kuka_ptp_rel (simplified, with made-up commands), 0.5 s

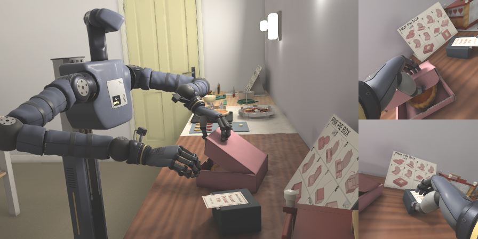R joints 8 78 -32 119 -18 -25 115, 547 -319 938, 58 35 -73, 81 -17 56, 30, tips 15 24 124, 21 69 125, 5 69 125, -12 70 121, -28 72 110. L joints 77 20 -85 108 30 -74 87, 550 -65 963, 19 -24 -95, -96 14 -23, 47, tips 15 -16 124, 21 -78 126, 4 -77 125, -12 -78 121, -28 -80 109. Torso joints 675. Base. Camera 873 -1203 1298, -37 91 -21, 93 36 -7

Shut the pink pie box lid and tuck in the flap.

R: PTP_REL {A1 -21.80, A2 -8.36, A3 31.07, A4 -10.46, A5 -31.69, A6 26.98, A7 11.50}
L: PTP_REL {A1 -4.80, A2 0.69, A3 -5.20, A4 4.45, A5 -16.94, A6 -1.77, A7 8.46}
L: GRIP(31.6)
L: SET_middle({middle_x 0.2, middle_y 1.0, middle_z 0.7})
